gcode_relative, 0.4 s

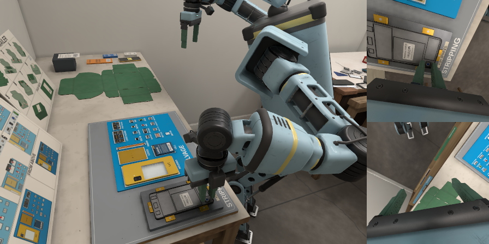R 425 77 271, 0 0 -100, 0 100 0, 110. L 126 618 48, -3 -3 -100, -70 -71 4, 16. Base. Camera 50 990 518, 32 -77 -56, -91 -42 5

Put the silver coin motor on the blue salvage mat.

T2 G91 G1 X-0.1 Y0.0 Z-6.9
